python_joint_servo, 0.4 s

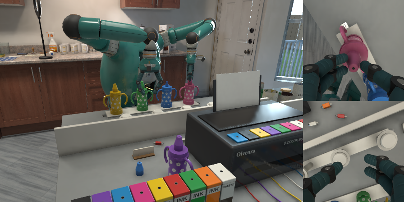R joints 103 87 -85 121 -79 83 11, 400 -296 206, 3 -5 -100, -73 -69 2, 35, tips 0 -27 145, 12 26 147, -12 26 146. L joints 109 66 -88 131 -80 76 27, 338 142 175, 0 1 -100, 52 -86 -1, 19, tips 0 19 145, 12 -17 147, -12 -17 147. Torso joints 470. Base. Camera 1010 -960 491, -63 70 -35, 74 67 0
right.servo_j([1.803, 1.524, -1.485, 2.105, -1.379, 1.456, 0.192])
right.gripper.move(0.035)
right.move_thumb(0.000, -0.027, 0.145)
right.move_index(0.012, 0.026, 0.147)
right.move_middle(-0.012, 0.026, 0.146)
left.servo_j([1.903, 1.152, -1.543, 2.284, -1.397, 1.329, 0.467])
left.gripper.move(0.019)
left.move_thumb(0.000, 0.019, 0.145)
left.move_index(0.012, -0.017, 0.147)
left.move_middle(-0.012, -0.017, 0.147)
torso.move(0.470)
base.move(0.000, 0.000, 0.000)

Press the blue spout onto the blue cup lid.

right.servo_j([1.702, 1.535, -1.517, 1.875, -1.498, 1.381, -0.044])
right.gripper.move(0.036)
left.servo_j([1.972, 1.315, -1.518, 2.290, -1.280, 1.393, 0.361])
left.gripper.move(0.035)
left.move_thumb(0.000, 0.027, 0.145)
left.move_index(0.012, -0.026, 0.147)
left.move_middle(-0.012, -0.026, 0.147)
